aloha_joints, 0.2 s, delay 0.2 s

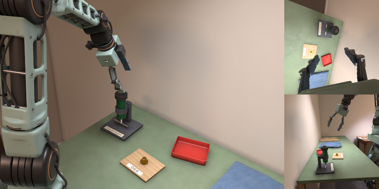R joints -36 8 -13 111 -18 37 100, 532 164 1148, 47 -2 -88, 80 44 41, 101. Torso joints 407. Base. Camera -191 -488 1668, 68 52 -52, 63 -78 3
[-0.633, 0.145, -0.221, 1.930, -0.306, 0.654, 1.750, 0.73, 0.407, 0.000, 0.000, 0.000]

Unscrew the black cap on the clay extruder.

[-0.632, 0.402, -0.329, 1.589, 0.092, 0.917, 2.164, 0.68, 0.407, 0.000, 0.000, 0.000]
